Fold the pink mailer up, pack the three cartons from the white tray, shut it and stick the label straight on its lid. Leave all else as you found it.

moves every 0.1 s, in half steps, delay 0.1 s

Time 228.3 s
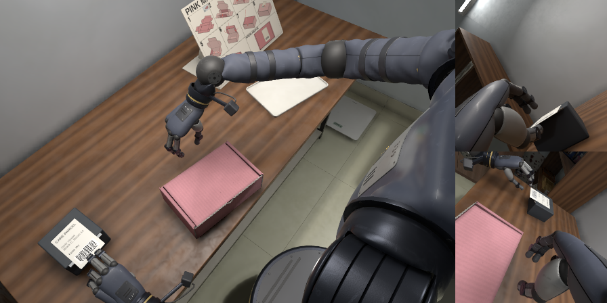C555 R472682380501600500421501439040t515519624i524574625m506574625r490540566l479539559e566636412 L424696307427544552536590475027t515474624i523432625m506432625r490460566l479461559e533669241

L471508519
L473500520
L473500518
L483500512
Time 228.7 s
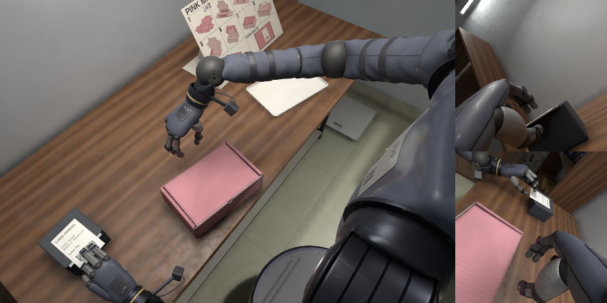C555 R472682380501600501421501439040t515519624i524574625m506574625r490540566l479539559e566636412 L417698312426542553534591476027t515474624i523432625m506432625r490460566l479461559e526671247

hold
hold
hold
hold
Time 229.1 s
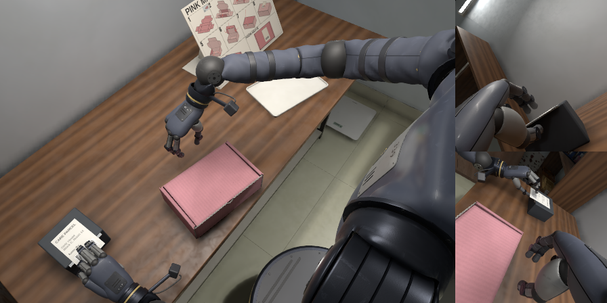C555 R472682380501600500421501439040t515519624i524574625m506574625r490540566l479539559e566636412 L416698313426542553534591475027t515474624i523432625m506432625r490460566l479461559e524671248

Lt500496500i500504500m500503500
Lm500504500
Lt500496500i500505500m500504500
Lt500496500i500505500m500504500
Li500505500m500504500
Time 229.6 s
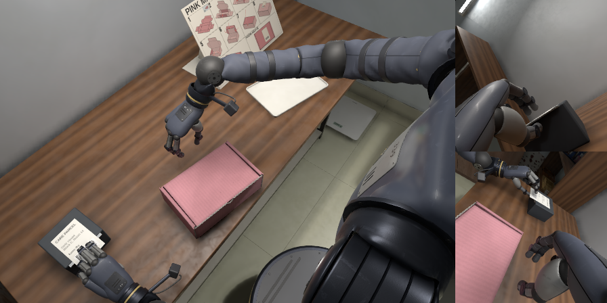C555 R472682380501600500421501439040t515519624i524574625m506574625r490540566l479539559e566636412 L416698313426542553534591475020t515470624i523436625m506436625r490460566l479461559e524671248

Lt500496500i500505500m500504500
Lt500496500i500505500m500504500
Lt500496500i500505500m500504500
Lt500496500i500505500m500504500
